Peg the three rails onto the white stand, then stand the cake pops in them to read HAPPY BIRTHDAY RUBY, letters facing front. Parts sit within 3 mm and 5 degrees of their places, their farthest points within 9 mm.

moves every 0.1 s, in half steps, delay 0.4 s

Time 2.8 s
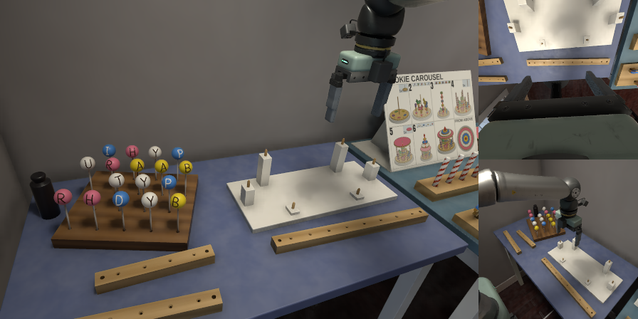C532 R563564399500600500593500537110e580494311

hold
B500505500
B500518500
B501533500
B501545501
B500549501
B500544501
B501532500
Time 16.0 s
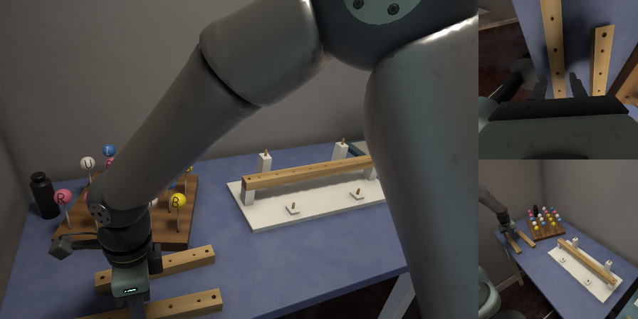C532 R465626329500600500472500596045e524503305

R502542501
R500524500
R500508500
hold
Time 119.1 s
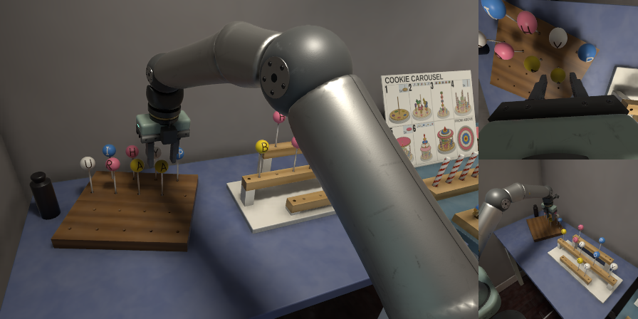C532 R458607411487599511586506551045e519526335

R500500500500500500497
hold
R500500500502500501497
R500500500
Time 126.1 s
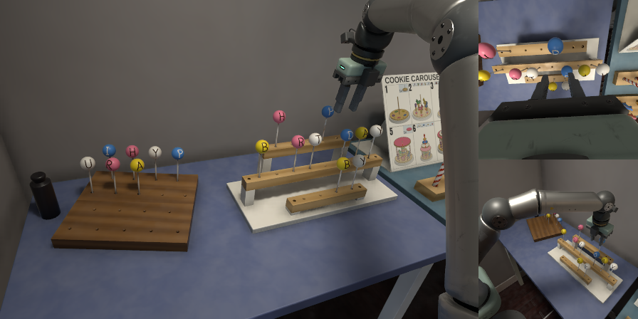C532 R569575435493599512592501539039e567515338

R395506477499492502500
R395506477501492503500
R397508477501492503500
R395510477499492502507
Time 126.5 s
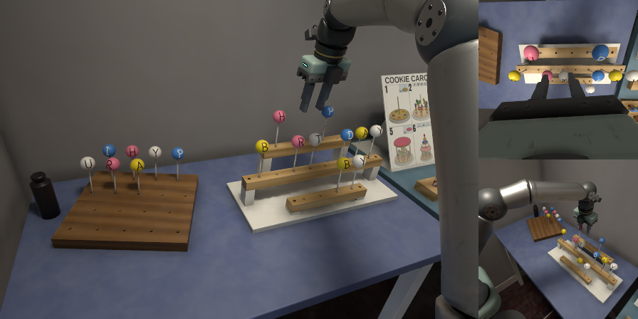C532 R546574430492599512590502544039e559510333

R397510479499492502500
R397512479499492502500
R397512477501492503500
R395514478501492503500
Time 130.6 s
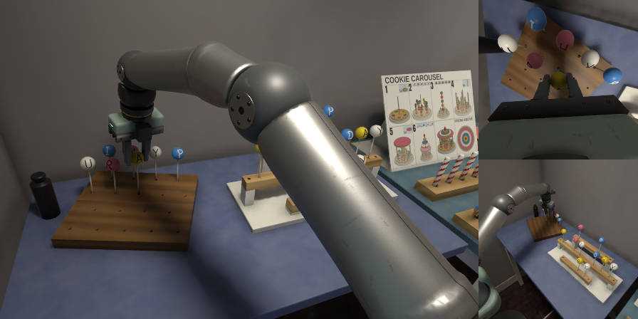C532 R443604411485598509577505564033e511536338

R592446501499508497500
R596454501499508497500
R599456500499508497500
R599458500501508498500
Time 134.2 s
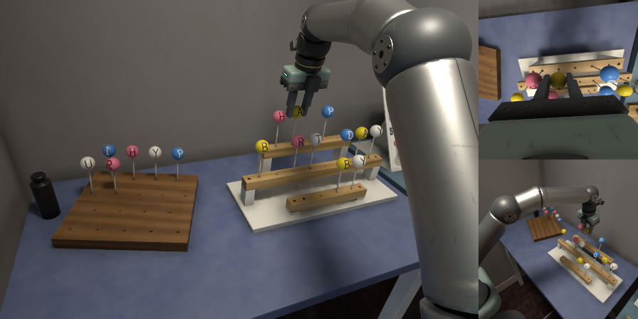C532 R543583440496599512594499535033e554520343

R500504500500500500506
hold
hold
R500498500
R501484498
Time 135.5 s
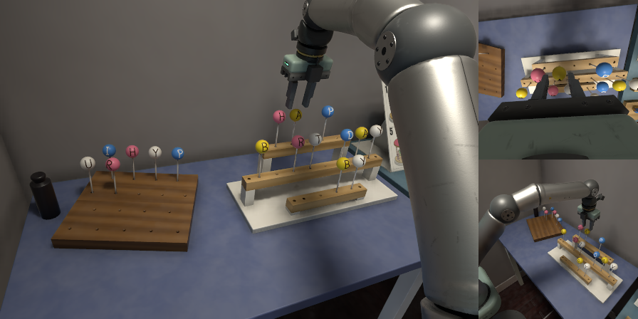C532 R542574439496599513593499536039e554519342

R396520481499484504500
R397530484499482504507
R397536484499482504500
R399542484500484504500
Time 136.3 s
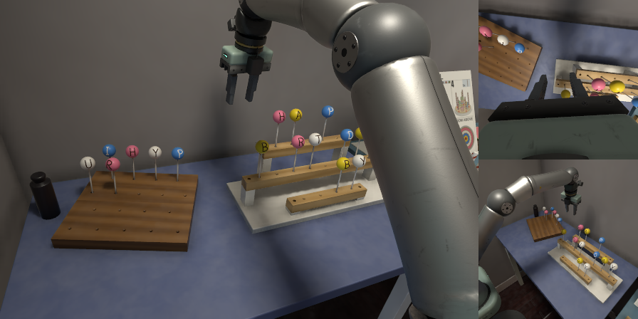C532 R501573430490599511584503554046e539520340

R426570493499488504500
R445572498499492502500
R470562501502496501500
R489540502
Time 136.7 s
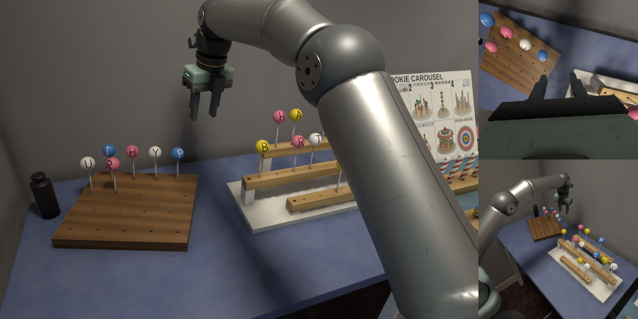C532 R479584427486599509577505564046e530526342

hold
R500502500
hold
hold
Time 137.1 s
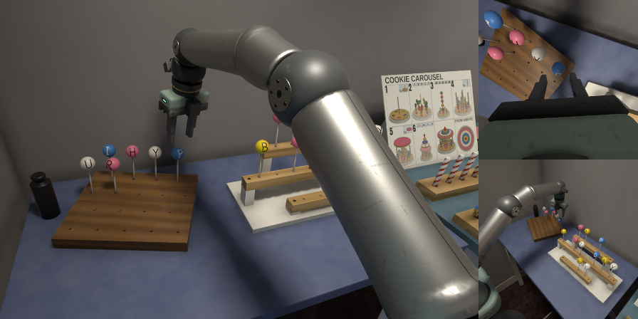C532 R467598426484598508573506568046e523534344

R499518502
R497534503
R494540504
R492538503500500500497
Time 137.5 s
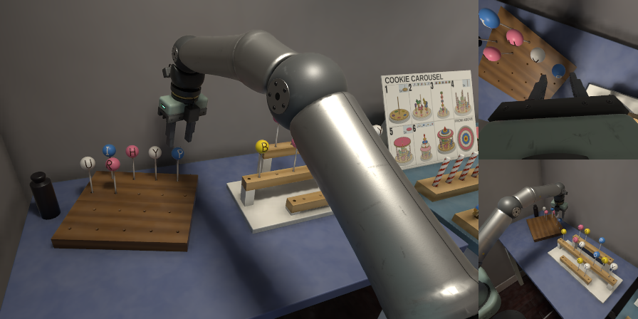C532 R466600426484598509573506568046e523534345

R494532504
R497524503500500500497
R497512501
R498504499500500500497
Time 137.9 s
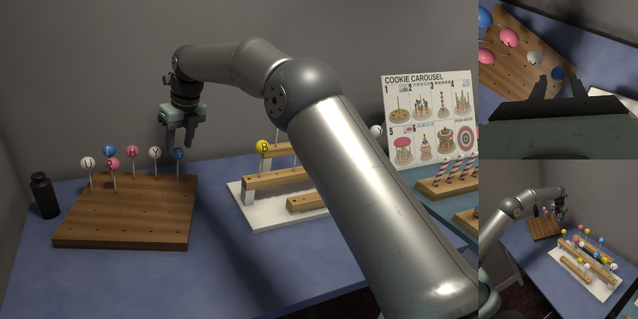C532 R466606427484598508573506568046e522537346

R500500500
R500500500500500500497
hold
R500500500500500500497
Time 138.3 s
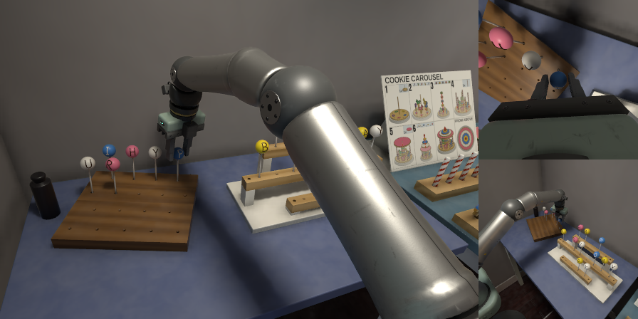C532 R465612428484598508573506568040e521539347

R500496500
R502482501
R502464501
R508446501
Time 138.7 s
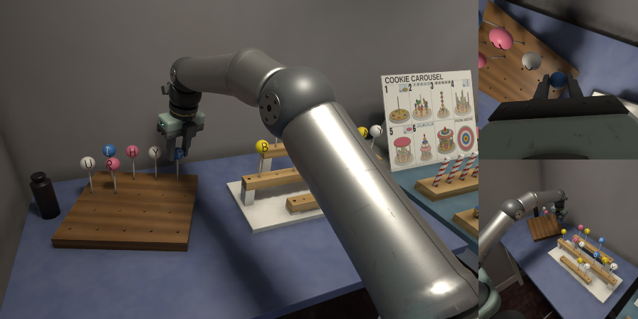C532 R465612427484598508573506568033e521539347

R517436500500502500500
R539428498500504500500
R560426495500506500500
R578430494501508498500
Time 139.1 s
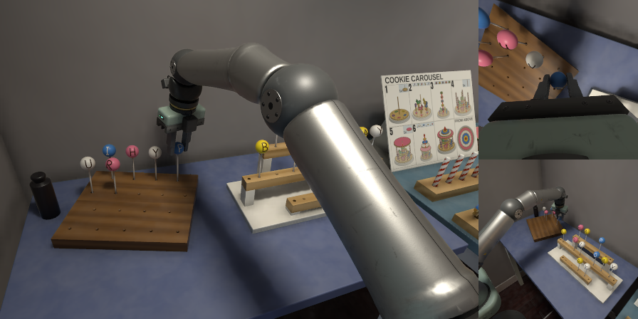C532 R465606428484598508573506568033e522538346

R585440492499508497500
R588446494499510497500
R590448494499510497500
R591450492499510497500
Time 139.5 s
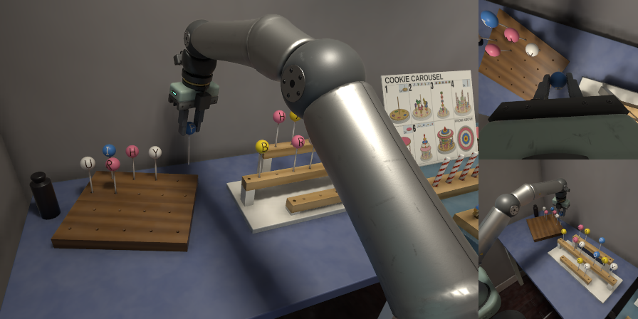C532 R475591427485598509575506566033e527530343

R591452492498510499500
R592454495501510498500
R594454496501512498500
R596454496499512497500
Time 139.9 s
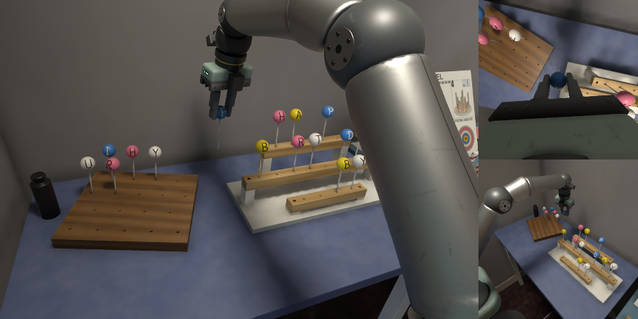C532 R495578426487599510580504560033e537518337

R594456500499512497500
R593458508499512497500
R593460515499510497500
R591464527499510497500
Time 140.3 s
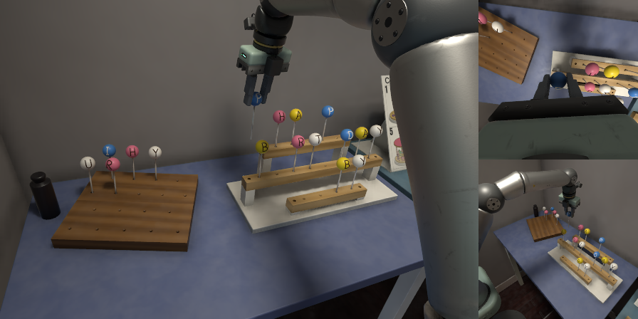C532 R516568424489599511585504553033e546510331

R584470537501510498500
R567484554501508498500
R550500565501508498500
R536526563499506497500
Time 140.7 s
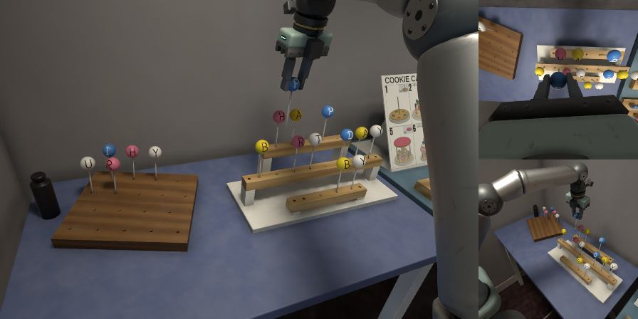C532 R537559427491599511589502546033e553508330

R528550549500506500500
R519574535500506500500
R514584520501506498500
R505576508501504498500
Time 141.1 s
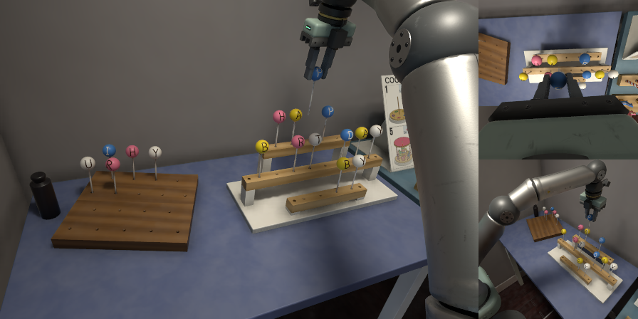C532 R550557439493599512592501540033e558518342

R502552501
R501528498
R500510500
R500500500
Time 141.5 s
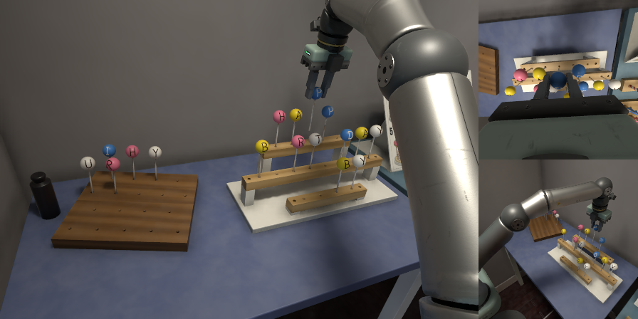C532 R554573445495599512593501536033e559526349

hold
hold
hold
R500508500500502500500
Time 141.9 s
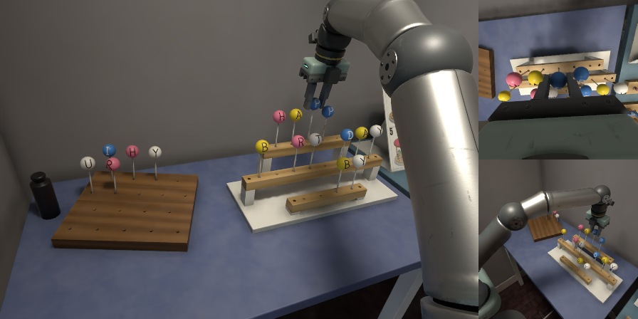C532 R554578445495599512593501536033e559525348

R500516500
R500518500
R500518500
R500522500
R501524498
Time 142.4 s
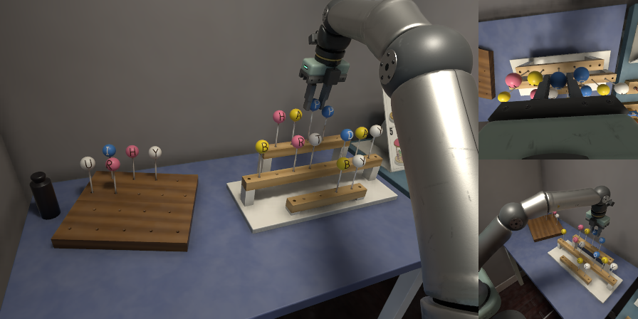C532 R554579445495599512594501535033e559525348

R501516498
hold
hold
R500504500500500500506
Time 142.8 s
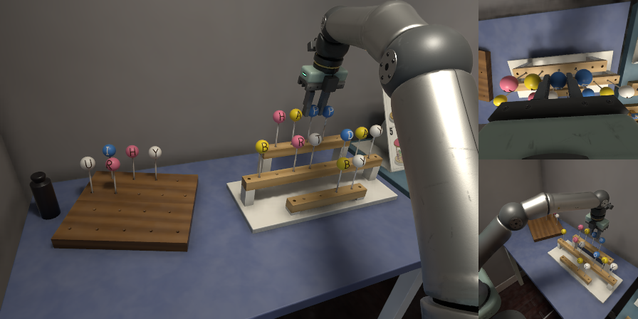C532 R554584445495599512594501535033e559525348

hold
hold
hold
R500484500
R501462498
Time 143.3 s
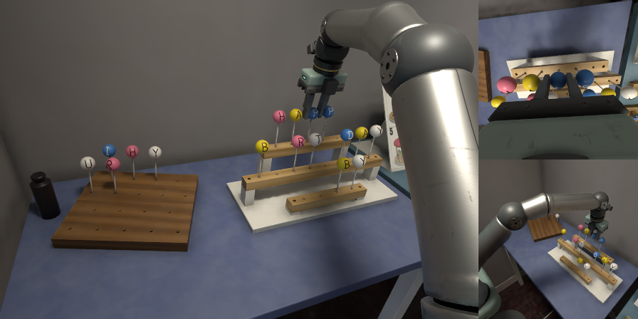C532 R554585445495599512594501535035e559524347

R498444495
R490436492502502501500
R469442486502504501500
R443454476503504499500
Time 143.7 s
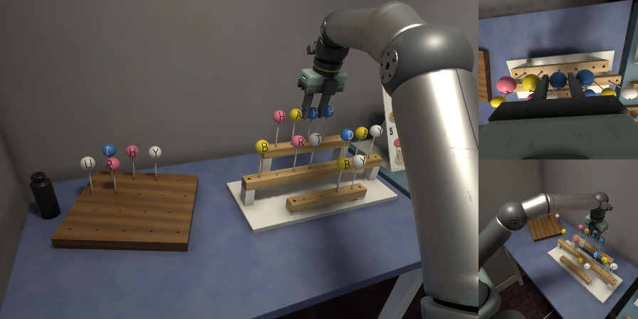C532 R554584445495599512594501535039e559524347

R417468470503506499500
R403482467504508501500
R400494465506510502500
R400498465506512502500
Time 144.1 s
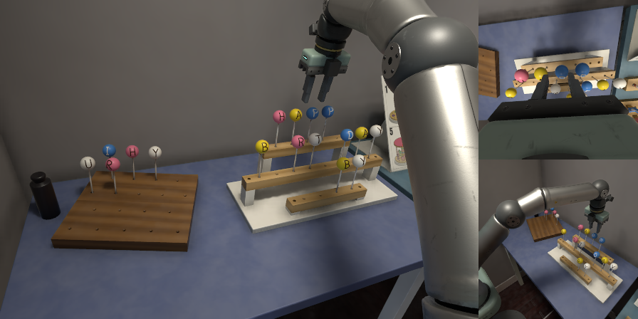C532 R552572443495599513594501533039e558522345

R398502465504512501500
R400506465506510502500
R398508465506512502500
R400508463506512500500
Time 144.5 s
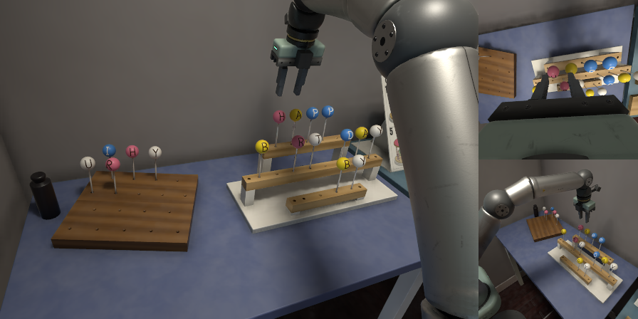C532 R532567436495598517596500528039e549515337

R400514465506512500507e451494470
R400516463507514503500e451498472
R400516465507514503500e453504477
R402518466506512502500e453508482
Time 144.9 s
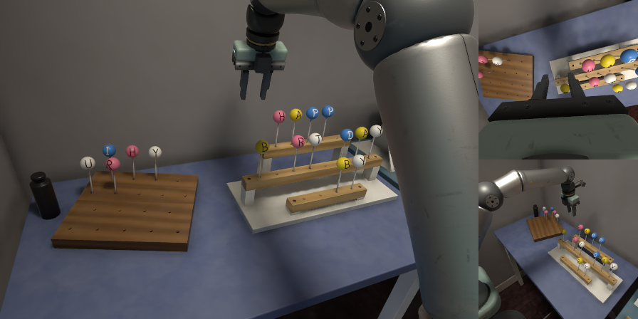C532 R509568428496598521598500519039e540511330

R402522466506512502500
R402524466506512500500
R403526469506512500500
R402528470506512502500
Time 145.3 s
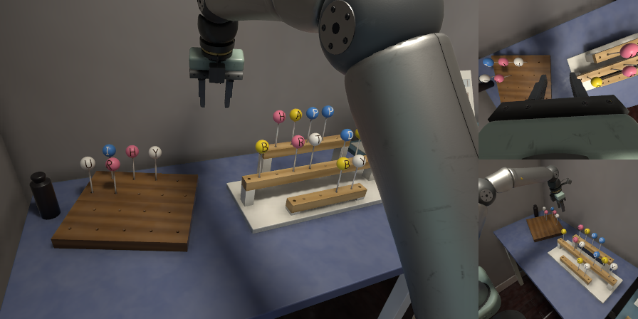C532 R487571420497596527600500509046e530511324

R402530470506512502500
R403534473506510502500
R404540476506510502500
R407544479506510502500
